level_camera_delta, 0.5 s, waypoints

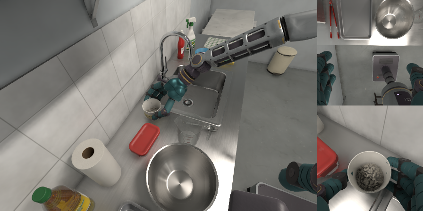R -72 643 558, -70 71 -13, -18 0 98, 95, tips 0 -64 232, 37 56 235, 0 60 234, -37 52 234. L 133 246 -44, 0 100 0, 42 0 91, 202, tips 0 120 232, 37 -117 234, 0 -117 234, -37 -117 234. Camera 704, -5 75 66, 100 7 0

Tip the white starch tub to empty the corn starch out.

R515445502500500500485t500509499i500495500m500495500r500495499 L501500500500500500500
